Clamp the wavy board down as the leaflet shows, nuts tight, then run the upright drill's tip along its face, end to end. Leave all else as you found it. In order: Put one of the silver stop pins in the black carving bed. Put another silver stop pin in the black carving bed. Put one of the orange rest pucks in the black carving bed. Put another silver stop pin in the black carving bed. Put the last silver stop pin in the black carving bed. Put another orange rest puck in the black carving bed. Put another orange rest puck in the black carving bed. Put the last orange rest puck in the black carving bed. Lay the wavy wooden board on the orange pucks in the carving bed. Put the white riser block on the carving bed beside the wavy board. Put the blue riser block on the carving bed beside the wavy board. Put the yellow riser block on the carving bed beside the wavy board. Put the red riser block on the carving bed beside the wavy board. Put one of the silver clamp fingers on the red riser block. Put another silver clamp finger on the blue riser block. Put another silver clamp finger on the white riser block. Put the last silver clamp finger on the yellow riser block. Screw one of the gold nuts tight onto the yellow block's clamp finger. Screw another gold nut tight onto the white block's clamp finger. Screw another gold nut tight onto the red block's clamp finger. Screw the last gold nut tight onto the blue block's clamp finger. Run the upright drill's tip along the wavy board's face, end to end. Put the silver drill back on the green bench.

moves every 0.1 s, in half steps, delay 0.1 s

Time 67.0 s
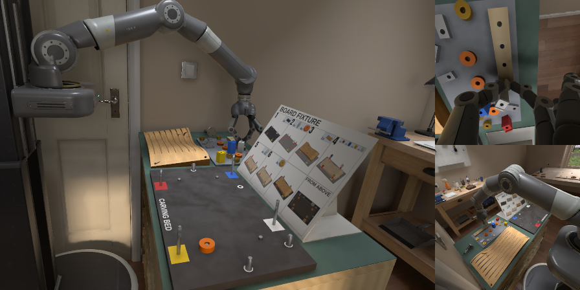C518 R535583545506600501599494515009t500482676i530615665m500515679r470610668e451468510

R483434479500506500500
R465430458500510500500
R443452434500518500500
R428484417500522502500
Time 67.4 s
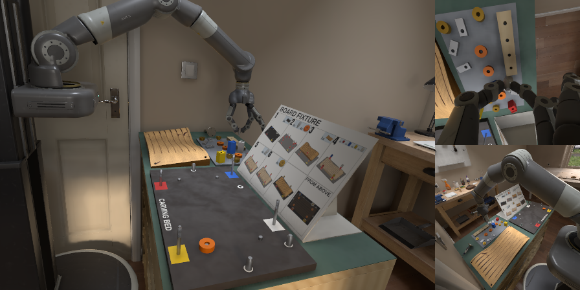C518 R531571540506600501599494511009t500482676i530614666m500515679r470606671e446455507

R422500408498524502500
R423500406498526502500
R429498402498526502500
R436500397498528502500
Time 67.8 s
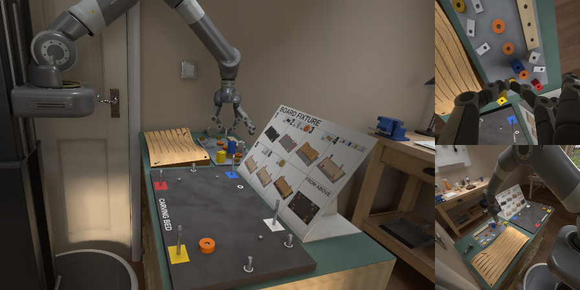C518 R513569518506600500599494490009t500482676i530614666m500515679r470606671e436439500

R445500391500532502500
R454500389500532502500
R468500386498534502500
R482500383498536500500
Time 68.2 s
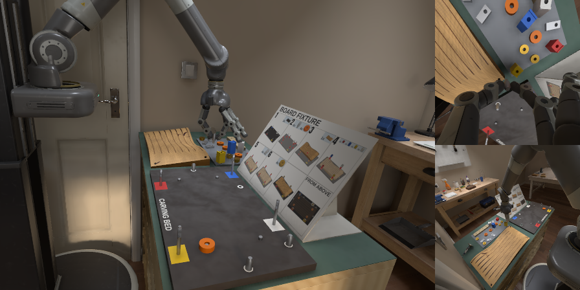C518 R502569497506600499595494470009t500482676i530614666m500515679r470606671e429429491

R500500382498538500500
R516500382500538502500
R538500386500538502500
R555500392498538500500
